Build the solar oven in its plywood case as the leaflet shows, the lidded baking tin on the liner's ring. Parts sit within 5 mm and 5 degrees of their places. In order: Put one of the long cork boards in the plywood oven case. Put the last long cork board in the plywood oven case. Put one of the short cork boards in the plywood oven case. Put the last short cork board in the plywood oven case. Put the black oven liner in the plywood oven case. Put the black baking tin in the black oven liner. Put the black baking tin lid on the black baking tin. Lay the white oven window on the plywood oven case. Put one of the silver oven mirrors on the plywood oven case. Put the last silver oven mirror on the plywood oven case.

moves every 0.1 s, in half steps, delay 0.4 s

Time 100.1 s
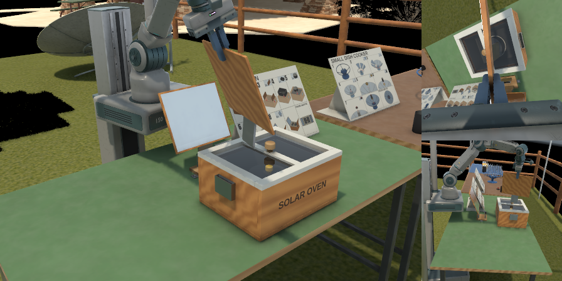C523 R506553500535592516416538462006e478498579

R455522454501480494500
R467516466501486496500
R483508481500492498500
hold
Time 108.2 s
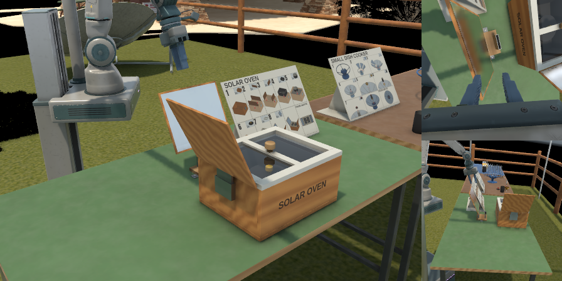C523 R475578586524595480545471415036e404479648

R485512506494496501500 B500500500
R470524511488490500500
R455534517482486499500
R452536518478482500500
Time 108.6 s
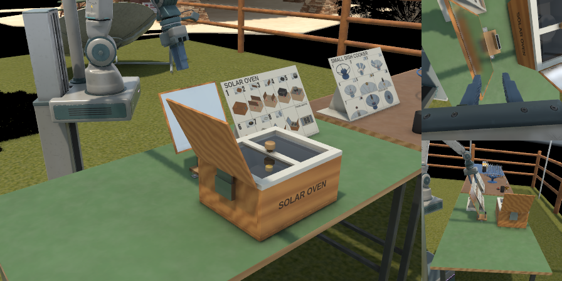C523 R475578586524595480545471415036e404479648

R460534518478484500500
R469526515484488501500
R482514509492494501500
hold
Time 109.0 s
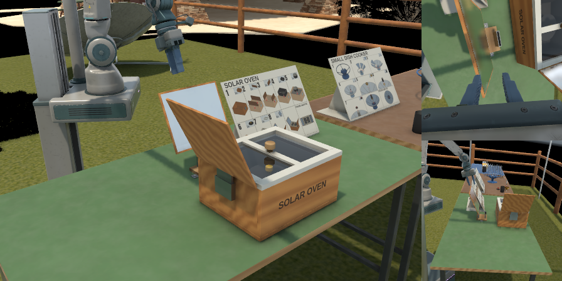C523 R469583589525593473551464422036e394478646

hold
hold
R525516510
R547532522498502500500
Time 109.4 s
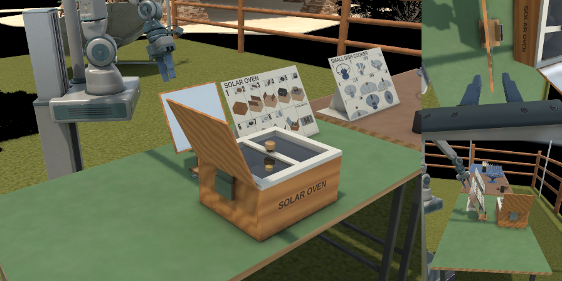C523 R464588591528590466556456430036e390478646

R557540524
R550538519
R537536508
R532536501
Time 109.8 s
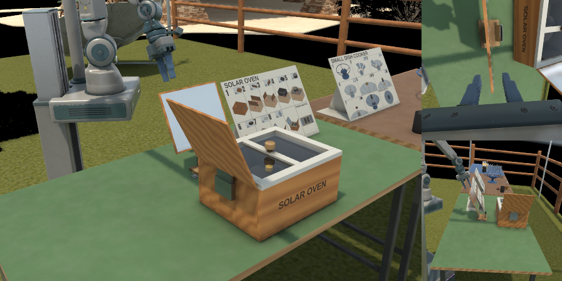C523 R465588592528590466556456430036e392478647

R529536499
R523534498
R514522498
hold
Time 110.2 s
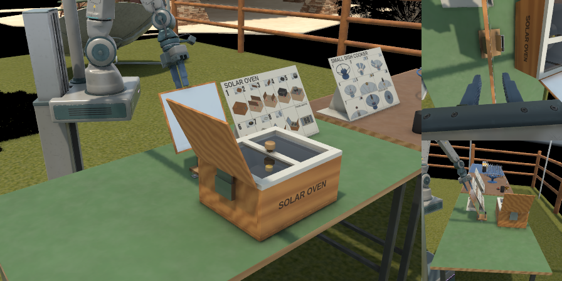C523 R475597596527590465556456430036e410480650

hold
hold
R500500500500500500464
hold
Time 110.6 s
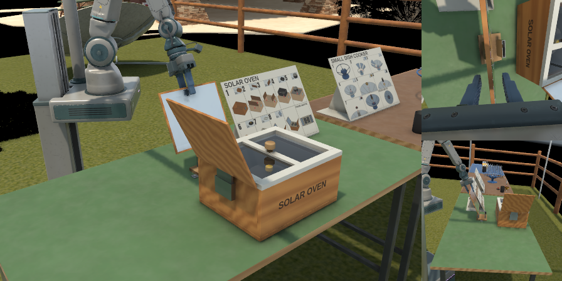C523 R480603595527590465556456430036e421483651

hold
hold
R500494500
R500476500
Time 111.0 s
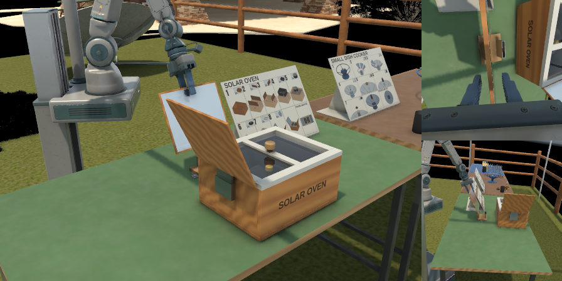C523 R480603595527590465556456430021e421482651

R500452500
R500440500
R500438500
R502440502500504500500
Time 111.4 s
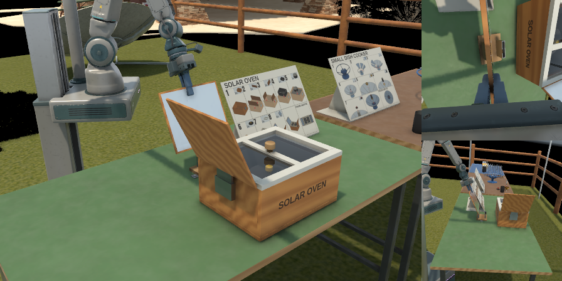C523 R480602595527590465556456430006e419482651

R505438507502512500500
R511428518504520501500
R519418530504526501500
R524412539504530501500
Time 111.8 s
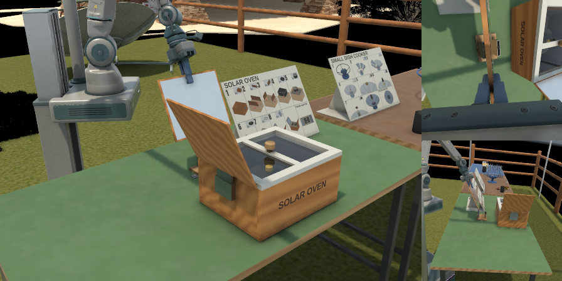C523 R480591596527590465556456429006e410480650

R529412544504532499500
R534418548504532499500
R534426548502530500500
R527442541502526500500
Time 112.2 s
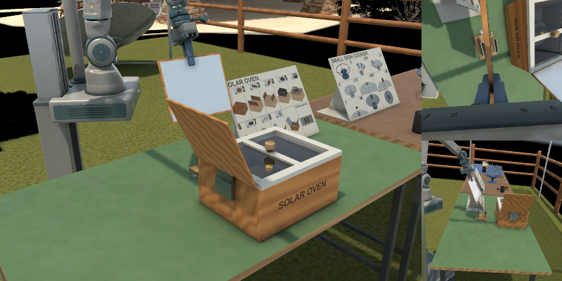C523 R483573601519591464542460419006e399478650

R519458532502518500500
R509476516500510500500
hold
hold
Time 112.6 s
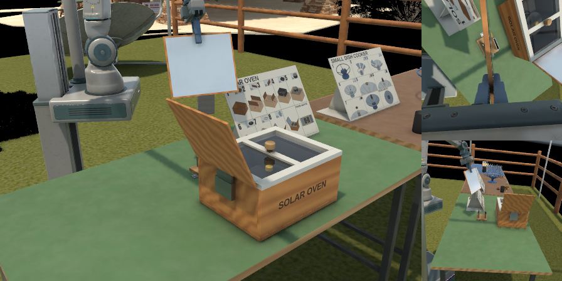C523 R489559610511592463526462411006e400478651

R500500500
hold
B506500494
B517500485
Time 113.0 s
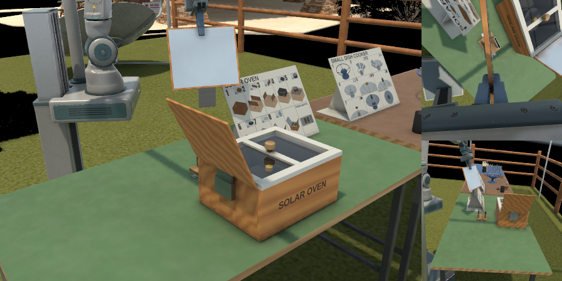C523 R490556613509593463520462410006e402479652

B531499473
R507502497 B542499463
B552498455
B559497448
R500498498 B565497442
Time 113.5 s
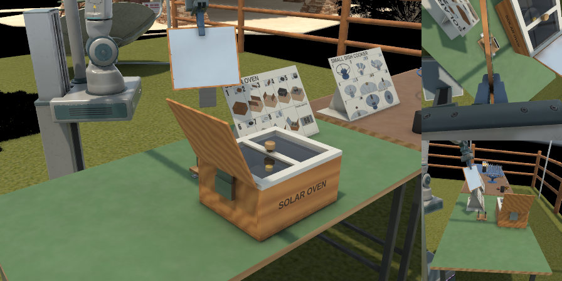C523 R493555610508593463517462409006e408479651

B568496441
B568496441
B566496442
B561497448
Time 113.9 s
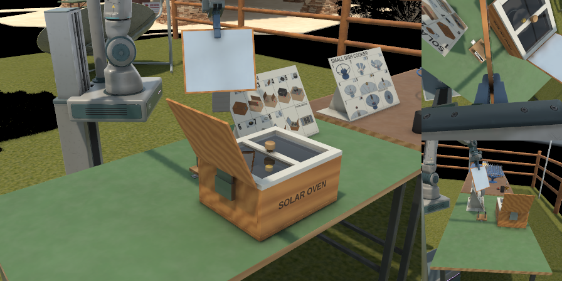C523 R508556594503593462505462408006e431479646

B554498454
B545498461
B534499469
R498498502 B521499481
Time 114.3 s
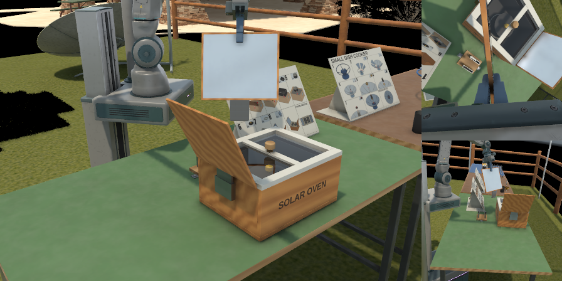C523 R524556571496593463489462408006e456479636

B509500493
R497496506
hold
hold
